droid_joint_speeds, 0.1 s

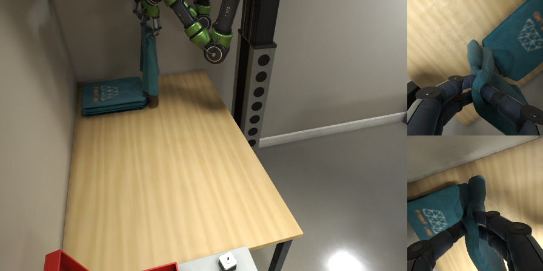R joints -4 2 143 -9 -105 -171, 430 -213 1219, 0 0 -100, -98 18 0, 2, tips 0 -14 145, 12 4 146, -12 5 147. L joints -30 6 137 8 -101 170, 417 16 1217, 5 0 -100, 72 -69 4, 2, tips 0 14 144, 12 -5 146, -12 -4 146. Torso joints 817. Base. Camera 498 1365 1716, -19 -75 -64, -97 23 1

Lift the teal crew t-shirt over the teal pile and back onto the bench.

[-0.02, 0.00, 0.00, -0.02, -0.01, 0.01, 1.00, 0.000, 0.000, 0.000, 0.000, 0.000, 0.000, 0.000, 0.000, 0.000, 0.02, -0.01, 0.01, 0.01, 0.00, -0.01, 1.00, 0.000, 0.000, 0.000, 0.000, 0.000, 0.000, 0.000, 0.000, 0.000, 0.000, 0.000, 0.000, 0.00]
